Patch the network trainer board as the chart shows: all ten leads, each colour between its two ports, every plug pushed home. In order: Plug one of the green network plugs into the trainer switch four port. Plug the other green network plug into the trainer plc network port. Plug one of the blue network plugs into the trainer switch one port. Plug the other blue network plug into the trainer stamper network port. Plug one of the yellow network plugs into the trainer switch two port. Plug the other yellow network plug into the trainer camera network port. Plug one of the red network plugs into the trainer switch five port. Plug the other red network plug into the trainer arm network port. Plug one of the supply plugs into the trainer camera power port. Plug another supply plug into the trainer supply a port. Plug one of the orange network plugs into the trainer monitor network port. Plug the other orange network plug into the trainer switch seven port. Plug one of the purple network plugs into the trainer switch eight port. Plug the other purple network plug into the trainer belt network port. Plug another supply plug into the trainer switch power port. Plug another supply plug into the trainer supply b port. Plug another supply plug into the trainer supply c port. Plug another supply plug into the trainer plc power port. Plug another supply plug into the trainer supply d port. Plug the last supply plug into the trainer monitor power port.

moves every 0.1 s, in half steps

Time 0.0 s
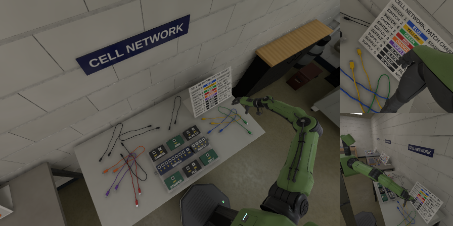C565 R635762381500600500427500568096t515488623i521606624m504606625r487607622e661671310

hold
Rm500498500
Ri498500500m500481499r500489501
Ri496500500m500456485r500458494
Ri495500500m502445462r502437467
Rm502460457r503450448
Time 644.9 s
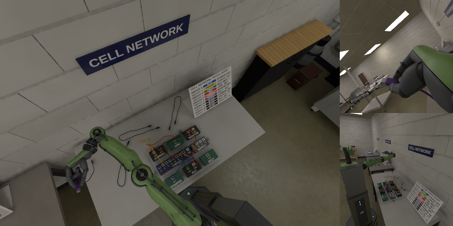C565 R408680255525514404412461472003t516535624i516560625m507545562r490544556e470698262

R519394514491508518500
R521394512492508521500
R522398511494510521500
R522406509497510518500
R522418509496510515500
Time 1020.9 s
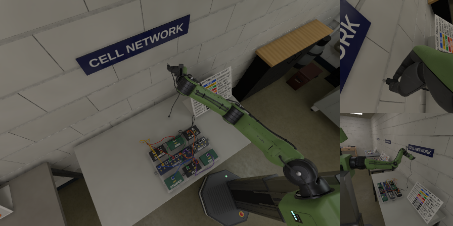C565 R505672397429538559571537560001t517536624i516559625m507545564r490542556e582679332

R493524481513496495500
R490540474517492492500
R489552470520488491500t501508498i501492498
R490570465522484491500
R493582463522480489500t501509498i502490497
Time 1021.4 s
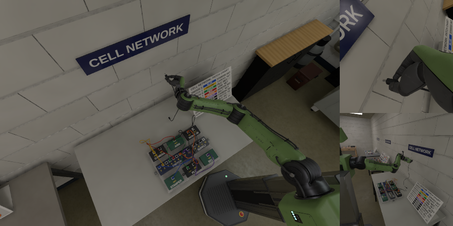C565 R502687389426533559566519573001t517536624i516559625m507545564r490542556e590685334

R496588464521476487500t501511497i502488496r499501500
R497588470519472485500t501513496i502487495m500500499
R493578481515468486500t501514495i502485494
R487566489512464489500t502516494i503484494
R479552499508464490500
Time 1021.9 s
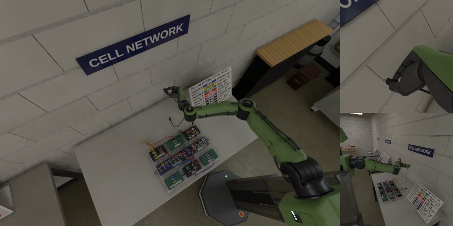C565 R500707383415534540542500591000t517537624i516558625m507545563r489543556e601684340

R473542507504464491500t501516494
R469532509502462493500
R470522513501460494500
R475516514501462494500
R479512513501462496500
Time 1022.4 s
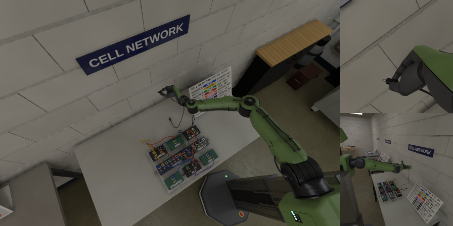C565 R492714385408539509508496600000t517537624i516558625m507545563r489543556e603679342

R482508510501462496500
R488504509501462498500
R494502508503462497500
R501500504504462499500t501514495i502485494r500500499
R508496500506462501500t501508497i501490496
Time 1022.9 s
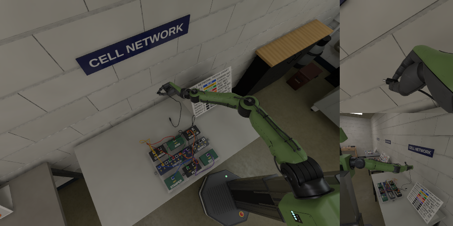C565 R491715386412541477472494596000t517537624i516558625m507545563r489543556e603679342

R514492497510462500500t500506498i500493498
R519490493513464501500i501494498r500500501
R523488492513464503500t500508498m499500501
R526492490515464503500
R529494485517466502500
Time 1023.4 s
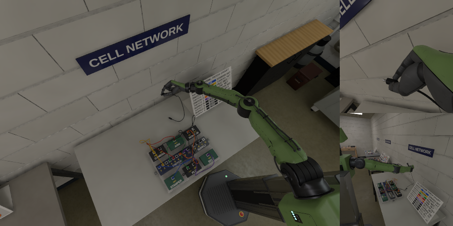C565 R497713383423545454442482580001t517536625i516559625m506545563r489543556e603680341

R531496482519468504500
R532504478522468505500
R533510474522468505500
R532512472522470505500
R532516470524470505500t500509497i501491497
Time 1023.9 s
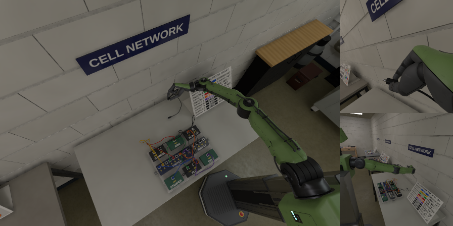C565 R506716376436552444424465554001t517536625i516559625m506545564r489543556e603682341

R533520467524470507500t500507498i501493498m500500499
R533524465524472507500
R533526465525472508500t500509497i501491497
R532526463525472508500t500507498i501493498r500500499
R532526463523472509500
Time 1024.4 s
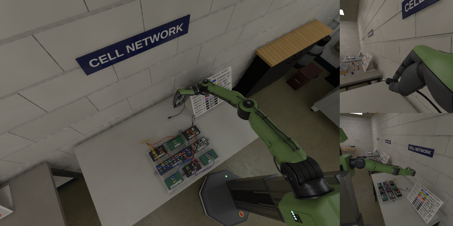C565 R515723367447562442416450522001t517536624i516559625m506545563r489543556e604685341

R532526463523472511500
R532528463523472511500m500500501r500500501
R534526463524472513500
R535526465524472513500
R537524466524472513500i501492497
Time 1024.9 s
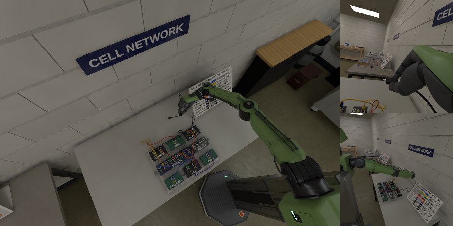C565 R524731358454569444422439488001t517536625i516559625m506545563r489543557e607687340

R540522468522472513500i501493498
R540522470520472514500
R540522470520472516500
R542520471520472516500i501492497
R545520473520472516500
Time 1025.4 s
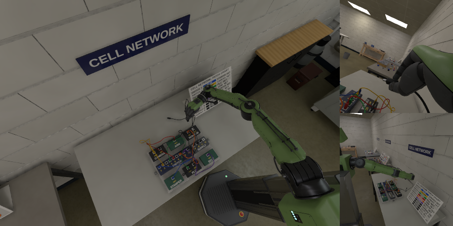C565 R536737350458574447439434457001t517536625i516559625m506545563r489543557e610688341

R545520473521472518500t500508497
R545520473519472518500t500510497i501491497r500500499
R545518473517472519500t501512496i502489496m500500499
R545518475517472519500t500510497i501491497
R543520475517472521500t501511496i502489496
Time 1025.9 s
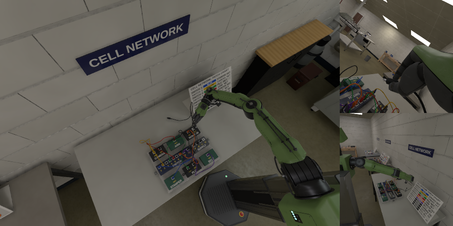C565 R548743344458575449466435432000t517536624i516558625m506545563r489543556e614687342

R543522475518474522500t500513496i502488496
R544524477516474523500t500515495i502486495
R546524477516476523500t501516494i503485494
R544528479518478524500
R543530482519480526500
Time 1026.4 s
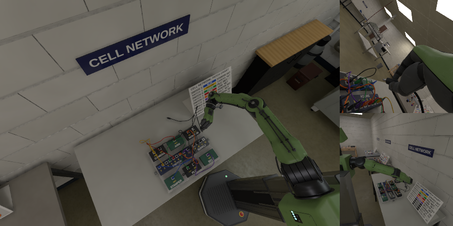C565 R559751338452573451497443418000t517537624i517558625m506545563r489543556e618685343

R539532484521482526500
R536534487523482525500
R531532491523484525500
R525532494523486527500
R523532494525486527500t500513495i501487495
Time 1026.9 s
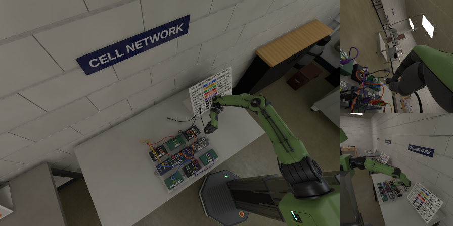C565 R568760336441569458522463410000t517537624i517558625m506545563r489543556e621683344

R524532496526486525500t500512496i501489496
R522530499526486525500t500514496i501487496
R520530497526486525500t500516495i502486495
R520528497524484523500t501516494i503485494
R520524497523484519500t501514495i503486495
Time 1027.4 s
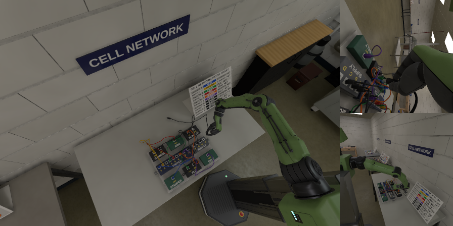C565 R573768335431563464540492409000t517537624i516558625m506545562r489543556e623680345

R512516499515490511500t500512496i502487496
Rt500511496i501489496
R500502500500500500500t500509497i501490496
Rt500506498i501493498
Rm500500501
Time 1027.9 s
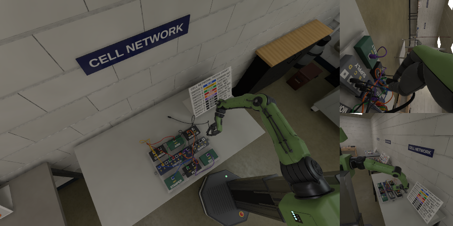C565 R574769335430562465543497410001t517536624i516559625m506545562r489543556e624679345

hold
Rr500500501
hold
hold
hold
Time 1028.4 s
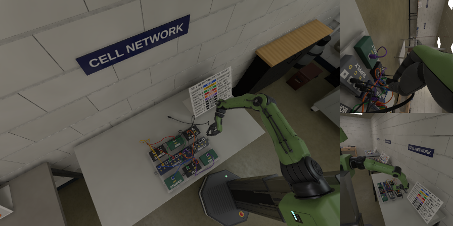C565 R574769335430562465543497410001t517536624i516559625m506545563r489543557e624679345

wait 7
R500500500
hold
hold
hold
hold
Rt499507498
hold
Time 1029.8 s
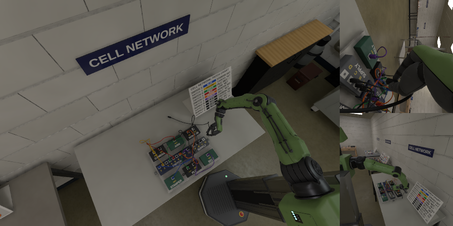C565 R574769335430562465543497410001t517536624i516559625m506545563r489543557e624679345

hold
R500516500502508501500
R501532498505516505500
R503546495505524505500
R503556495507530504500i501492497
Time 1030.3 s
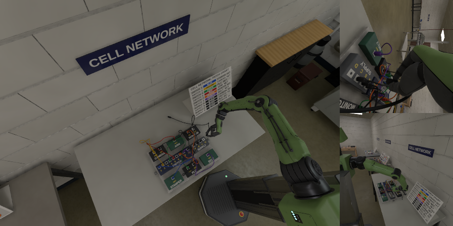C565 R574775335425561475533501405001t517536624i516559625m506545563r489543557e629683345

R503558495507534502500
R502554493502534501500t500510497i502490496r500500499
R502548493502532501500t500512496i502489496
R501544494502528500500t500513496i502488496
R501536494500522500500t500515495i502486495m500500499
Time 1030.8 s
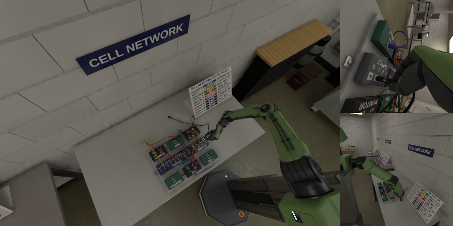C565 R574789335420561500503504400000t516536624i516558625m506545563r489543556e641695339

R501532496500518500500t500513496i502488496
R500526498500514498500t500507498i501492498
R499518496500510498500i501493498
R500510498t500507498m500500501
hold
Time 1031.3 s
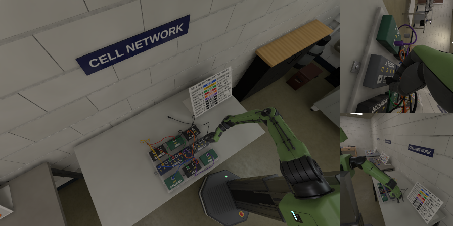C565 R574795334421561509491504400001t516536625i516559625m506545563r489543556e644701336

Rr500500501
hold
R500500498500502498500
R495504497496508493500
R493506498493512487500
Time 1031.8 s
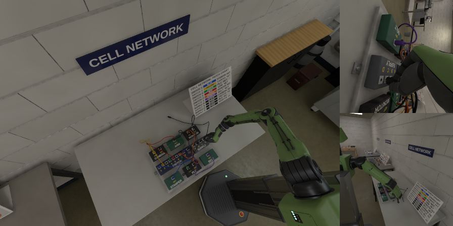C565 R574796334424564511488502401001t516536625i516559625m506545563r489543557e644701336

R495506497496510491500
R500506500499506496500
R500504500
R500504500500502500500
R500504500500502500500
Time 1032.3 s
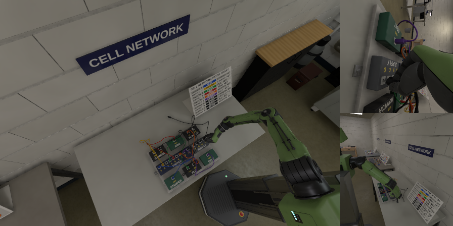C565 R574798334427567513483501401001t516536625i516559625m506545563r489543557e644701336

R500504502500502500500
Rt501508497i501492497
Rt502510497i502490497
Rt502511496i502489496r500500499
Rt502513496i502487495
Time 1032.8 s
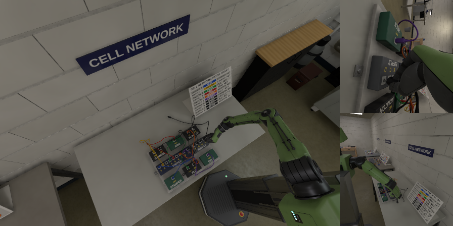C565 R574798334427566514483501402000t516536624i516558625m506545563r489543556e644702335

Rt503518494i503482493
R503504503500502500500t504528488i506473487r500499501
R503508505500504500500t505532484i507469483
R503510505502504500500t505532484i507468483r501500500
R501510506502504500500
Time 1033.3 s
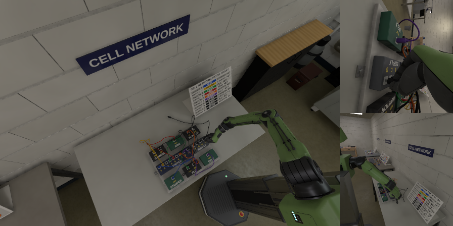C565 R574799335426566515481502402000t516538624i516558625m506545563r490543556e644703335

R502512508502506500500r500501499
R502512510m500501499
R502512510501506498500
R500512510
R502512508502504500500
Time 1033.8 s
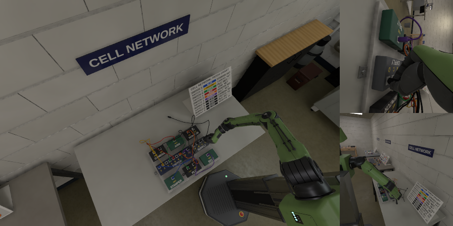C565 R574800335427566518478501403000t516539624i516559625m506546562r490544556e645705333

R502512508t504532484i507468483
R502510508501504498500
hold
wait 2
R500506508
R499504506501500498500
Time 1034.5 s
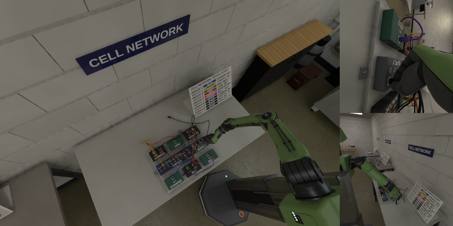C565 R574801335427566518476501403000t513539623i516560625m506546562r490544556e645706333

R500500502501498498500
R500498500501496498500
R500498500
hold
R502502501
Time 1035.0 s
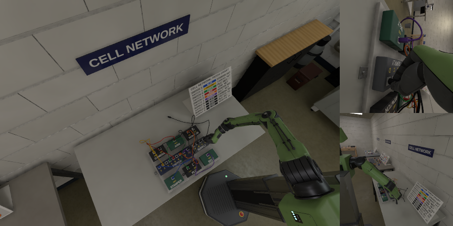C565 R574801334427566517478502402000t514539623i516559625m506546562r490544556e645704334

R502504501502502500500
R500502500
R500500500500500500500t503518493i504481493
Rt500502500i500498500
Rt500499500i499501500
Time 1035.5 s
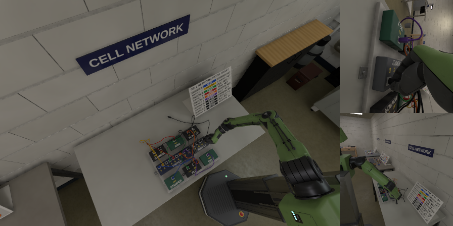C565 R574801334427566517478501402000t513538624i516561626m506546562r490544556e645705333

Rt500498500i499502500
Rt501497499i500503499
hold
Ri499502500
Rt500496501i499499500m500500502r500498504
Rt501496501m500497505r500499505
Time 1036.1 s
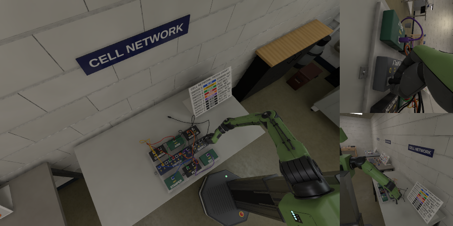C565 R574801335427566518478502402006t514534623i515564625m506545563r490543557e645705333

Ri500499500m500498508r500499505
Rm500498506r500499505
Rm500501506r500499504
Rr500499504
R504494499498498499500m500500502
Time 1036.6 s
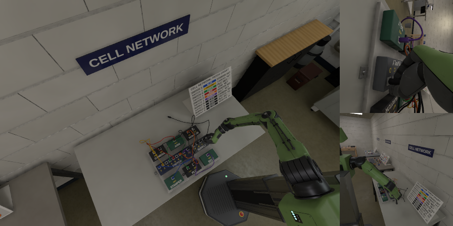C565 R574801335427566518478502402008t515531624i515564625m507543572r490541565e645705333

R514482499493492498500m500500502
R518474498485492495500
R514474499473500492500
R508476498467506489500
R504478499464510488500
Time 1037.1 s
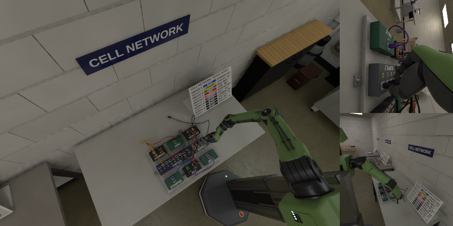C565 R578795334431572503479485403008t515531624i515563625m507543574r490541566e644701336

R501478498466510488500t500495500i500504500
R502480500466510488500
R502480500466510486500
R501480498466510486500
R501478498468508485500
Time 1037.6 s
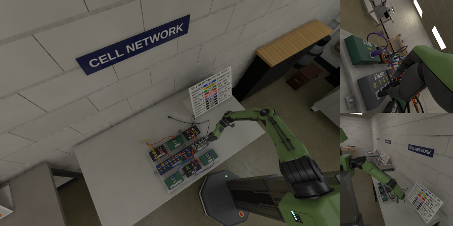C565 R579790333440579485467458415014t515526624i515567625m507543574r490541566e642702336

R502478500468508485500
R502476500468508485500
R504476499467506483500
R504474501467506481500
R504472501467504481500
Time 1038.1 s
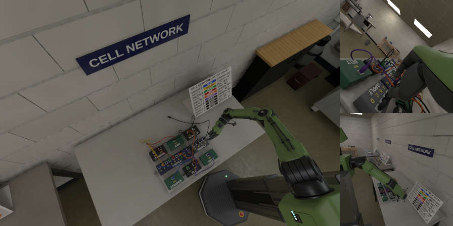C565 R580784332452580463453441434014t515526624i515567625m507543574r490541566e639703336

R502468501467504483500
R503466503469502481500
R500462508470500478500
R491454513474498475500
R475448523479496472500
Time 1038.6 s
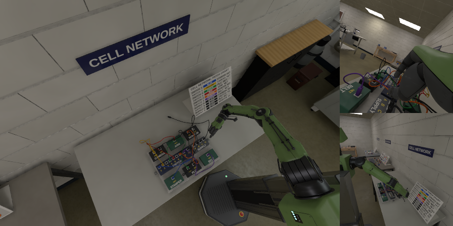C565 R580773333467574442440436452014t515526624i515567625m507543574r490541566e635701337

R453440536489498470500
R433440547497502470500
R422444552504508472500
R418450553508514475500
R416456553511522477500
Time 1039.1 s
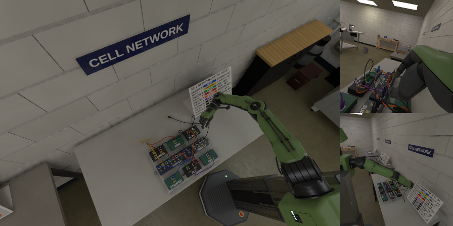C565 R563758346485579441423453457014t515526624i515567625m507543574r490541566e621690342

R418464553511526479500
R425470549510530483500
R433478547508534484500
R438486544507536486500
R446492540505536488500
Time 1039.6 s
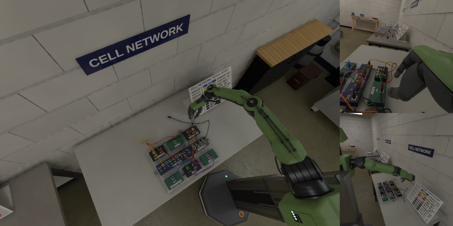C565 R543751359484586452407471479014t515526624i515567625m507543574r490541566e613681343

R451498536504536489500
R455500535504536489500
R456504533504538491500
R458504531502538493500
R462504530501538496500
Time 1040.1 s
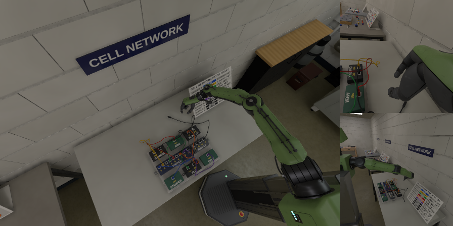C565 R531751369478589461403481512014t515526624i515567625m507543574r490541566e610678344

R464504529501538496500
R465504527501538498500
R467504524502538500500
R468502522502538500500
R472502519502538501500
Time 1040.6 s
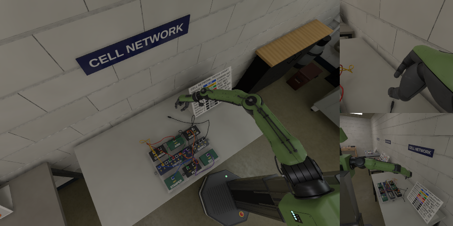C565 R521752376467590471412483545014t515526624i515567625m507543574r490541566e609677344

R475504516501538504500
R479504513501538504500
R484504510499538506500
R487504507500536508500
R491504504500536508500
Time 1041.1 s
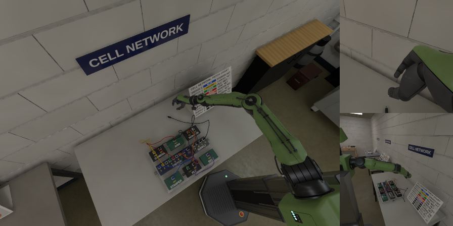C565 R516753380455588484435479573014t515526624i515567625m507543574r490541566e609677344

R495502503500538508500
R498502500498538511500
R501502498499536513500
R503500495499534513500
R505498495497534513500
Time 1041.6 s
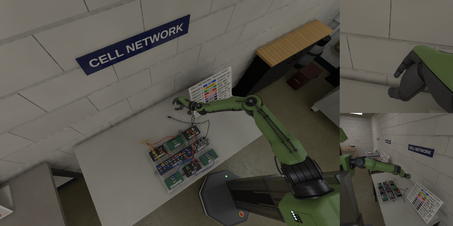C565 R515753381443582501466475591014t515526624i515567625m507543574r490541566e610680343

R507498494497534515500
R507498494495536515500
R505498497495534515500
R503498497495534514500
R501498496493534514500
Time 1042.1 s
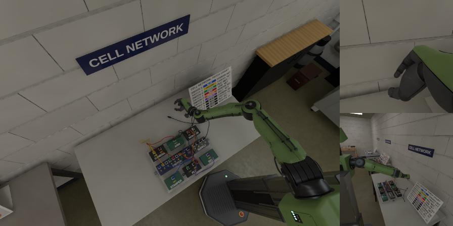C565 R516752381436575518500477597014t515526624i515567625m507543574r490541566e612690341

R501498496493534512500
R501498498491536513500
R501500496491536513500
R501500494490534511500
R501500494491528506500
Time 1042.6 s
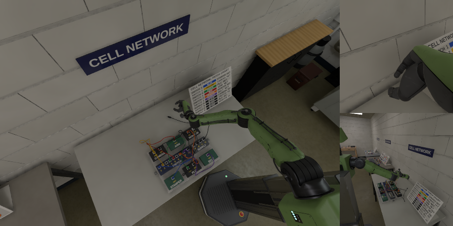C565 R516752380436570533534488593014t515526624i515567625m507543574r490541566e608701335

hold
hold
R502498501500500500500
hold
R500502498
